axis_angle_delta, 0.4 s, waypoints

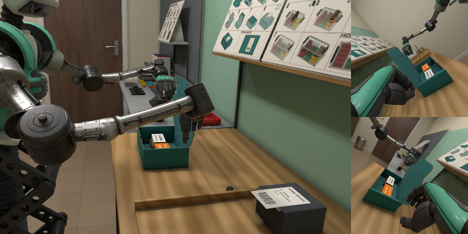R 551 -228 165, 6 38 -92, 21 90 38, 35, tips 15 19 125, 21 70 126, 4 68 125, -13 68 122, -28 65 109. L 577 231 159, -2 -48 -88, 0 88 -48, 0, tips 15 -43 124, 21 -53 126, 4 -50 125, -13 -51 122, -28 -53 109. Base. Camera 312 -1041 459, 24 93 -28, 97 -24 3

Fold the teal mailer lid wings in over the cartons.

right position: 2.0 0.2 -0.6; rotation: 0.44 -0.19 0.88 9.8; gripper: 1.9; thumb: 0.0 1.0 0.0; index: 0.0 -1.0 0.0; middle: 0.0 -0.8 0.0; ring: 0.0 -1.0 0.0; little: 0.0 -0.9 0.0
left position: 0.9 -0.8 -0.1; rotation: 0.68 -0.09 -0.73 0.7; thumb: 0.1 -0.3 -0.1; index: 0.0 0.2 -0.1; middle: 0.0 0.1 0.0; ring: 0.0 0.0 0.0; little: 0.0 0.0 0.0
base: 0.0 0.0 0.0
